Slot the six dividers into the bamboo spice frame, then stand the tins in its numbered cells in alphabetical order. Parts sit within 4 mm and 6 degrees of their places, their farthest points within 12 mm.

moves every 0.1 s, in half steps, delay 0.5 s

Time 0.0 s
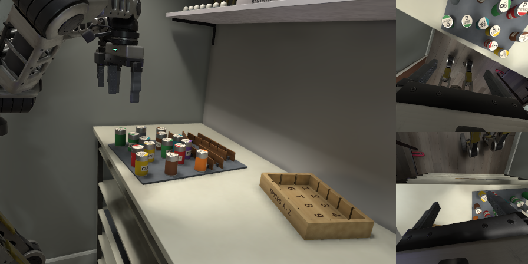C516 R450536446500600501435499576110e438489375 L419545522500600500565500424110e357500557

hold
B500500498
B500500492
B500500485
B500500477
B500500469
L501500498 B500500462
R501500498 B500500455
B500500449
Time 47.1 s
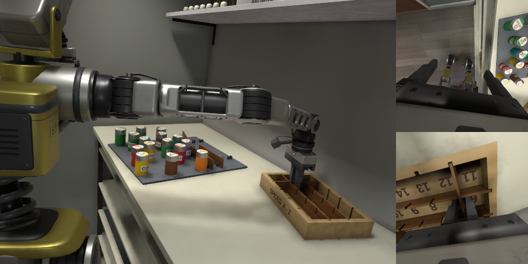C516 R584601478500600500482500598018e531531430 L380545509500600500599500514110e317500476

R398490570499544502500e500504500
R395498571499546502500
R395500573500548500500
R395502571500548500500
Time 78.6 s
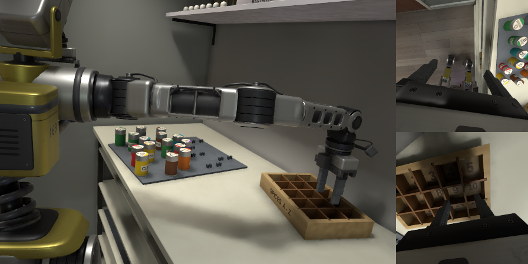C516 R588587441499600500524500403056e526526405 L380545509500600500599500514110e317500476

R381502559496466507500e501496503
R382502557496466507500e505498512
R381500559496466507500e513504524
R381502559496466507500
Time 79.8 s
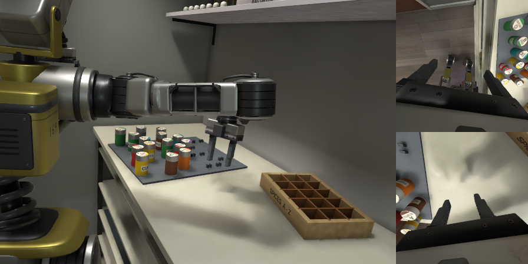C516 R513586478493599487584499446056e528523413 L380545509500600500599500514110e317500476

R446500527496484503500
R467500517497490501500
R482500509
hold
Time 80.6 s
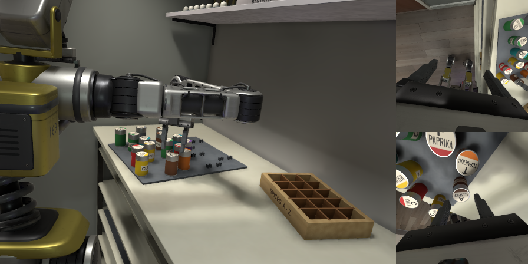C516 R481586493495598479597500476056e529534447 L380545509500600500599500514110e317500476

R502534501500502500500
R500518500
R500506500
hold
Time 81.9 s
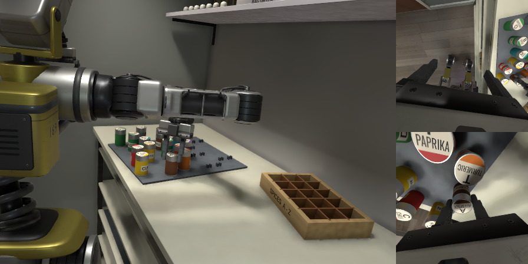C516 R482595493494598480596500473042e529534447 L380545509500600500599500514110e317500476

R549414495500474500500
R592446495500450500500
R624476493498434499500
R634494491498430499500
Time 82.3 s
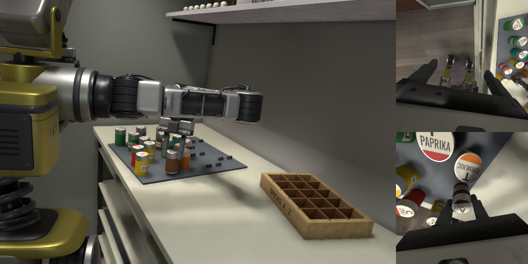C516 R482589493495598480597500474042e529534446 L380545509500600500599500514110e317500476

R636500492500428500500e504492448
R638500493500426500500e501496453
R638500493501426498500e499494462
R638502493501426498500
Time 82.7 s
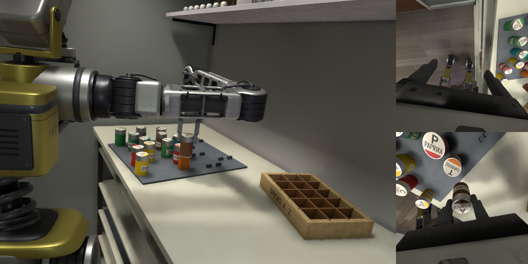C516 R501576492501598480600500508042e530530438 L380545509500600500599500514110e317500476

R638502493501426498500
R637502495501426498500
R638500497501424498500
R638500497501424498500e500502504
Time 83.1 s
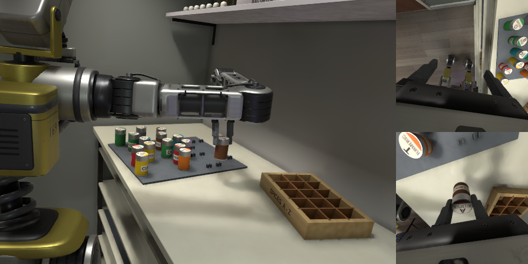C516 R530576490511598483581501558042e531528428 L380545509500600500599500514110e317500476

R634500495501428498500e501508516
R627500496501430498500e504512536
R617502498502436496500
R599504498500446496500
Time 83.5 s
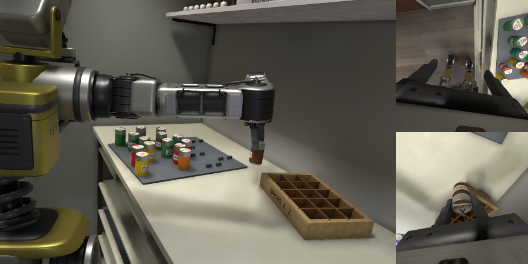C516 R560576489518598492538501593042e530527424 L380545509500600500599500514110e317500476

R574506499499460497500
R547510501499474497500
R524512501499486497500
hold
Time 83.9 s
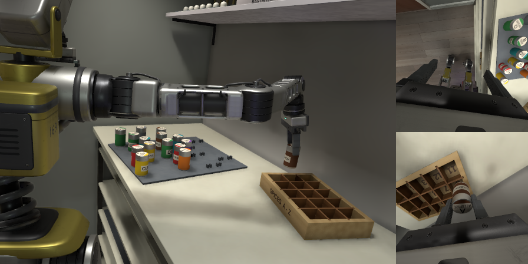C516 R587576488519598503487500599042e531529431 L380545509500600500599500514110e317500476

hold
hold
hold
R499518502
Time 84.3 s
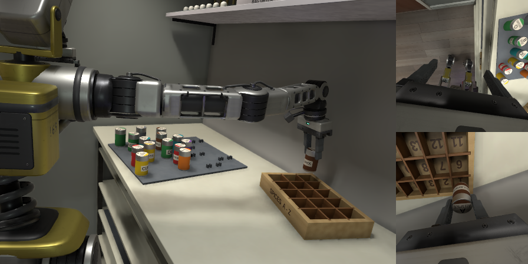C516 R598578487519598506467500594042e530531440 L380545509500600500599500514110e317500476

R495538502500502500500
R496550500
R499552497
R500546500
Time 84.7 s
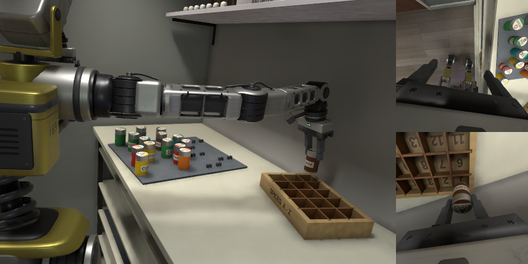C516 R599578487519598506466501594042e530531441 L380545509500600500599500514110e317500476

R500536500
R500524500
R500514500
R500506500
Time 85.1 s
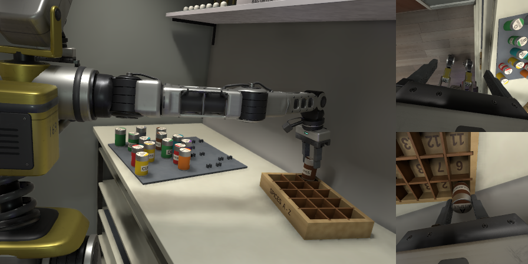C516 R598588487519598506466501594042e530531440 L380545509500600500599500514110e317500476

hold
hold
R498500499500500500514
hold
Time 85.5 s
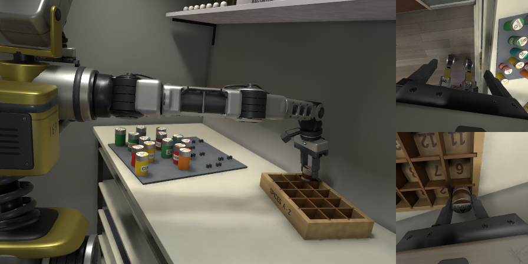C516 R598594487519598506467501594042e530532440 L380545509500600500599500514110e317500476

R500500500
hold
hold
hold
R500482500
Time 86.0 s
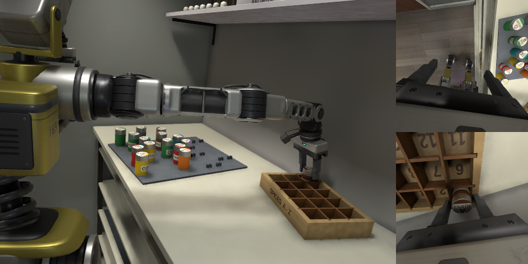C516 R598594487519598506466500594056e530532440 L380545509500600500599500514110e317500476

R497462501
R489432504
R472412511
R441426520e503490459
R411456531500502500500e500490451
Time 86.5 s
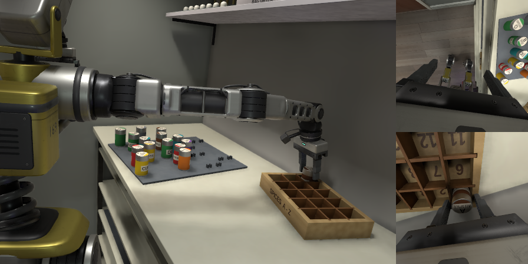C516 R598594487519598506466501594056e530532440 L380545509500600500599500514110e317500476

R392480538e499492457
R378496542e499494470
R373502544e499498484
R373504544
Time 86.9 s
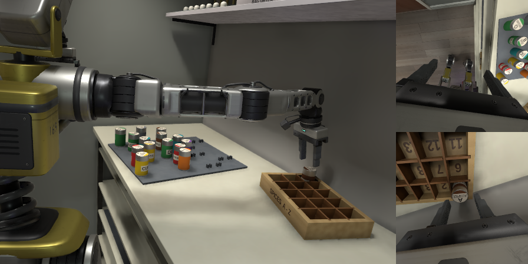C516 R593578489519598507467500594056e531529434 L380545509500600500599500514110e317500476

R373504544501502503500
R373502544
R373502544
R373502544
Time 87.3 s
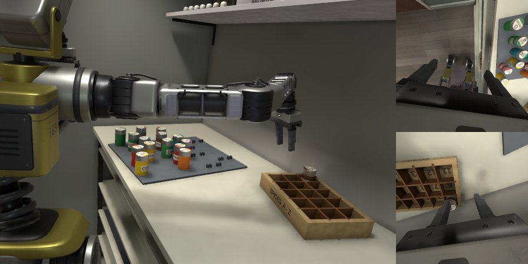C516 R570574498520598506467501594056e531528427 L380545509500600500599500514110e317500476

R375502545
R376502543500502500500
R376502543
R377500544
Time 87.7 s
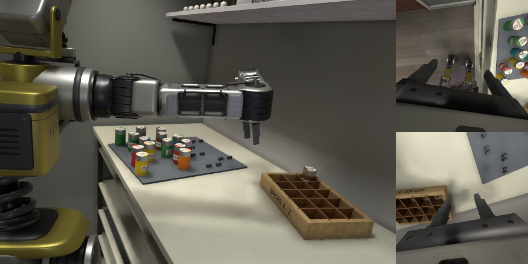C516 R542574507520598507468500595056e531529432 L380545509500600500599500514110e317500476

R377500544e466522599
R377500544e458516598
R378502542500502500500e446514600
R378504542e439502595
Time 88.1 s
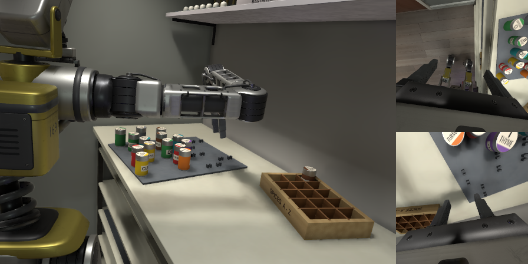C516 R518574515520598507469500595056e530532444 L380545509500600500599500514110e317500476

R377508544e434486588
R377512544e428472582
R381518541e420484574
R386524539501502503500e415498567
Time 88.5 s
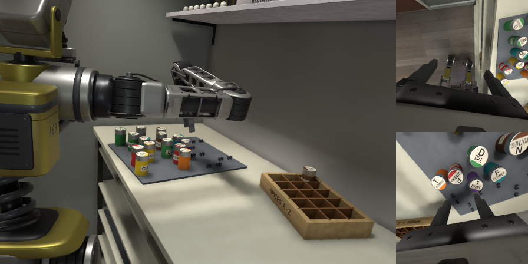C516 R488574526520598507469500595056e519537471 L380545509500600500599500514110e317500476

R405530533
R427534526
R454532517
R478526509500500500500
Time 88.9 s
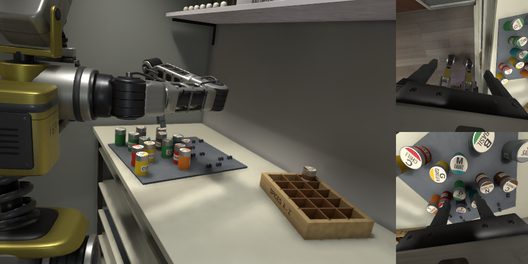C516 R461577536521598506470500595056e503534489 L380545509500600500599500514110e317500476

R494514504
hold
hold
R502522496500502500500
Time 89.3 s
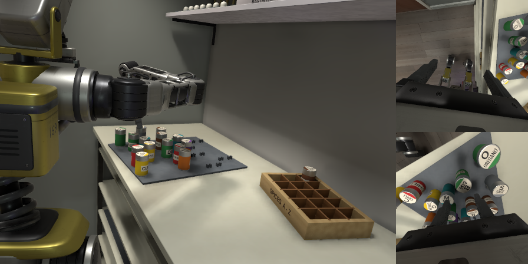C516 R443582542520598506471500596056e491535497 L380545509500600500599500514110e317500476

R502542496500504500500
R501544498
R501534498
R500520500
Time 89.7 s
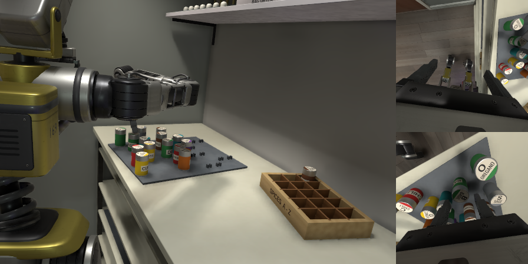C516 R440586543520598506471500596056e488537498 L380545509500600500599500514110e317500476

hold
R500500500
hold
R500498500500500500482
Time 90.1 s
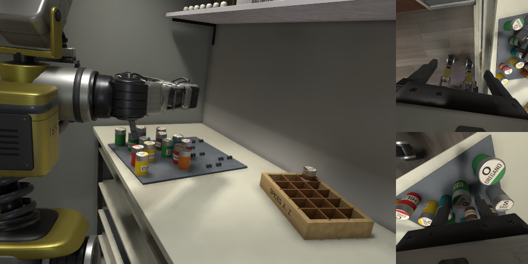C516 R440594542520598505473500596056e488540498 L380545509500600500599500514110e317500476

hold
R500500500
hold
R500498500500500500494
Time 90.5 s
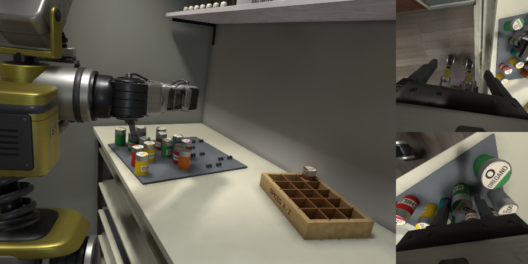C516 R440595542520598505473500596056e488541498 L380545509500600500599500514110e317500476

R500482500
R500462500
R500428500
R505402498e504450502
R526394488500504500500e518444491
R555406476500510500500
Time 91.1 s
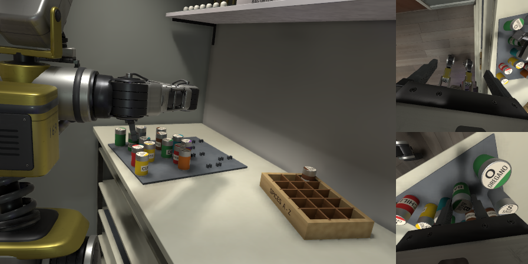C516 R440595542520598505473500596042e488540498 L380545509500600500599500514110e317500476

R589444461500514500500
R611480453500518500500
R619498450498518499500
R620502448498518499500
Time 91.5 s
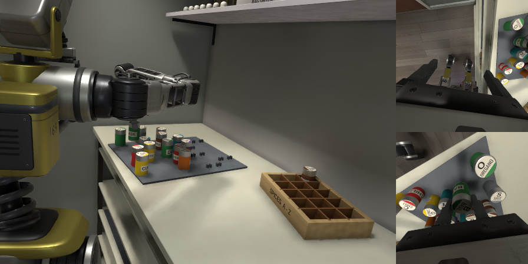C516 R441577542520598506473500596042e490531497 L380545509500600500599500514110e317500476

R618502447500520500500
R618500447500520500500
R619500450498518499500
R619500450498518499500
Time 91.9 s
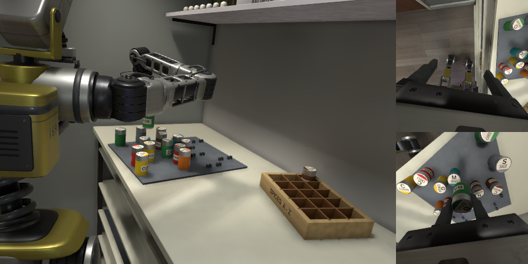C516 R461567533520598504484499599042e508529485 L380545509500600500599500514110e317501476

R617500449498518499500
R617500449500518500500
R619500450501520498500
R619498450501520498500
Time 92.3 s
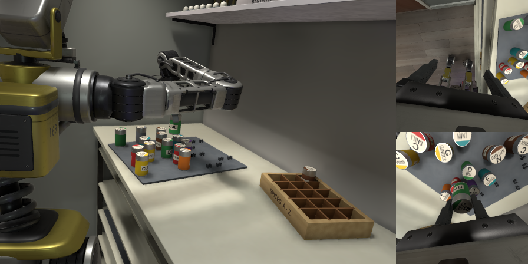C516 R488567522520598501499499600042e523531465 L380545509500600500599500514110e317501476

R617498449500518500500
R617500449498518499500
R619500450498518499500
R619500450500518500500
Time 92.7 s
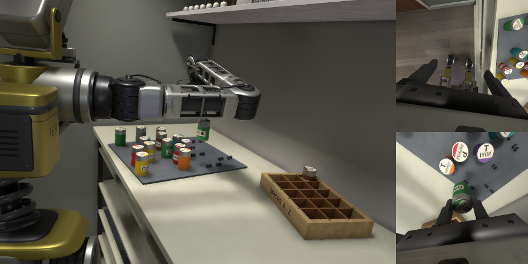C516 R514568511520598498513500599042e530532445 L380545509500600500599500514110e317501476

R619500450501520498500e500506473 Le499500502
R617500449501520498500
R617502449501518498500
R619504450499518497500
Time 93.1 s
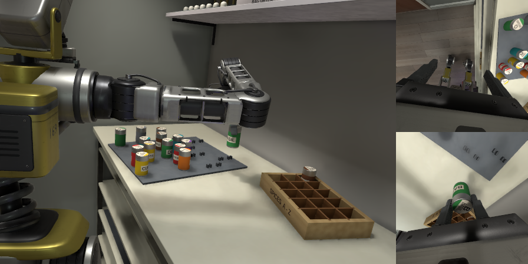C516 R540568499520598494527500596042e531532431 L380545509500600500599500514110e317501476

R617504453499518497500
R610506459499516497500
R594508464501514498500
R572510471501512498500
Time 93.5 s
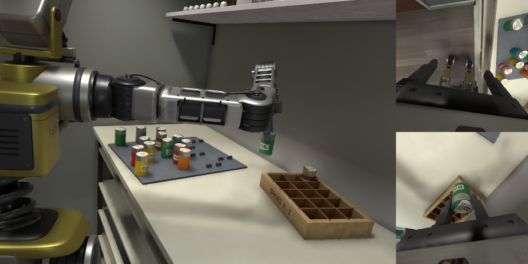C516 R566568488518598492541500591042e531533427 L380545509500600500599500514110e317501476

R548510484499508497500
R525510495
R511506501
R504502502500500500500
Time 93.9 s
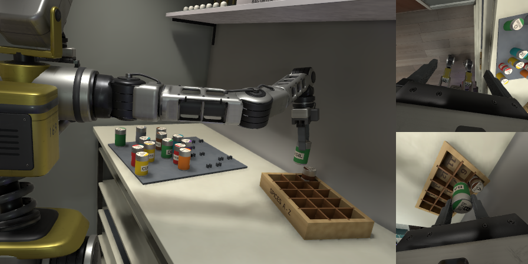C516 R591569477517598489552500585042e531531436 L380545509500600500599500514110e317501476

hold
hold
hold
hold
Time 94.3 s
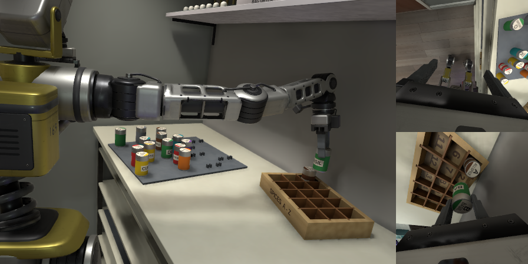C516 R600571473517598488557500582042e530531443 L380545509500600500599500514110e317501476

R499516502
R499536502
R500556500
R500564500
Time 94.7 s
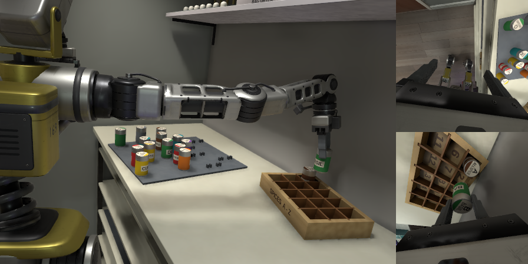C516 R600572473517598488557500582042e530531444 L380545509500600500599500514110e317501476

R500562500
R500552500
R498542499
R498532499
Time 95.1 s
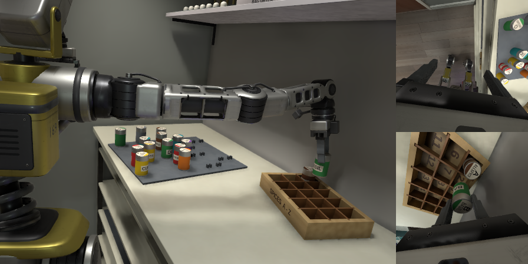C516 R600579474517598488556500583042e530532442 L380545509500600500599500514110e317501476

R500520500
R500512500
hold
hold
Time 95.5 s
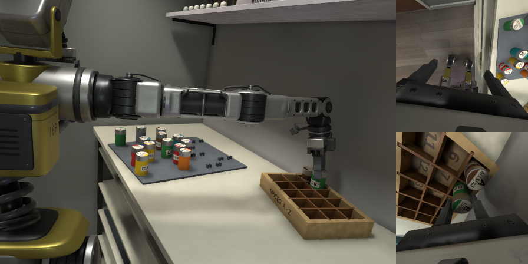C516 R600591473517598488557500582042e530533441 L380545509500600500599500514110e317501476

hold
R500502500500500500514
hold
hold
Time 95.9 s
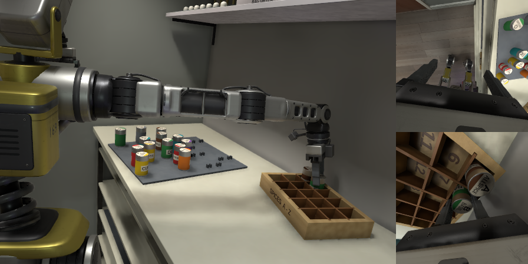C516 R600594473517598488557500582042e530533441 L380545509500600500599500514110e317501476

hold
hold
hold
R500482500
R499462502
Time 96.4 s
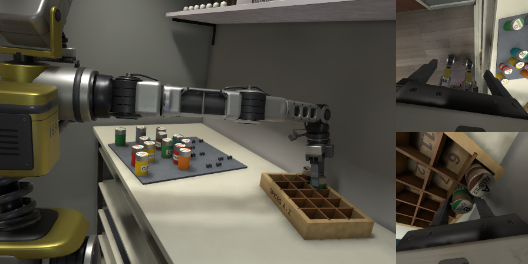C516 R600594473517598488557500582056e530533441 L380545509500600500599500514110e317501476

R489436504500502500500
R474420507500506500500
R449436513500512500500e505498453
R421466519500516500500e504502444
R403482523500520500500e502502447
R386488526499524502500e500502460
